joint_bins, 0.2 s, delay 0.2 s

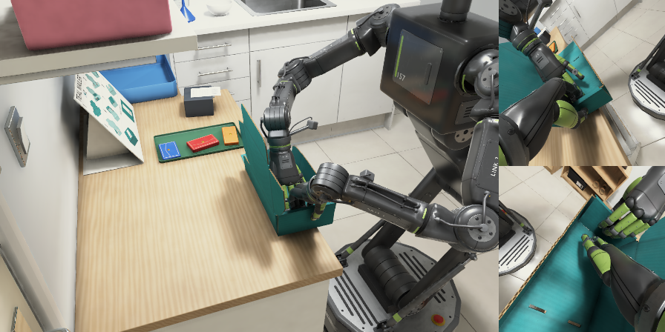R joints 54 25 -70 93 68 -73 -29, 431 -36 816, 1 -24 -97, 3 97 -24, 29, tips 55 104 74, 27 143 97, 5 153 102, -18 145 98, -40 121 88. L joints 35 35 -40 99 78 -81 -51, 421 116 848, 0 0 -100, 4 100 0, 12, tips 16 -43 120, 21 -70 125, 4 -70 124, -12 -70 121, -27 -72 109. Torso joints 437. Base. Camera 802 831 1589, -24 -78 -59, -95 31 -3

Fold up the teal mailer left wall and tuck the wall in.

128 128 128 128 128 128 128 39 128 128 128 128 128 128 128 128 128 128 128 128 128 128 128 128 128 128 128 128 128 129 0 128 127 127 128 129 128 128 129 128 128 130 128 128 129 128 128 128 128 128
